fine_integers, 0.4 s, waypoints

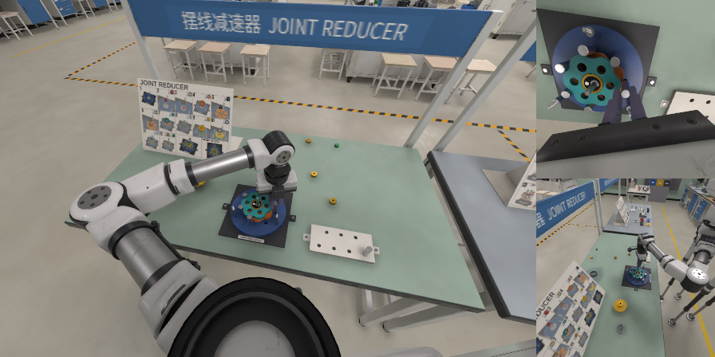R 616 -90 884, 0 0 -100, 0 -100 0, 15. Base. Head -9 49. Camera 247 -12 1425, 65 -10 -75, -15 -99 0
61620,-9024,88386,31405,-15,12,1451,0,0,0,-1487,8493

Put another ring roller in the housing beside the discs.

61608,-9057,87429,31396,-12,17,0,0,-4,0,-1494,8494
